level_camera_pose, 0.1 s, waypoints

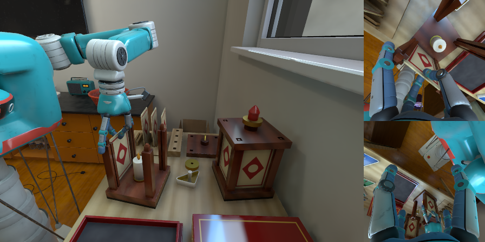R -376 85 254, 0 100 0, 25 0 97, 126, tips 0 -73 123, 72 0 123, 0 72 123, -72 0 123. L -176 252 426, -3 100 1, 98 3 -22, 0, tips 0 5 122, 77 0 121, 0 -5 123, -76 0 122. Base. Camera 427, 1 43 90, 100 -2 0
R406521314500600500525500597126t500500500i500500500m500500500r500500500 L456563356497600501598503478000t500500500i500500500m500500500r500500500 B500500500

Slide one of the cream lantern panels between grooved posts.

L456564356t500480485m500528476
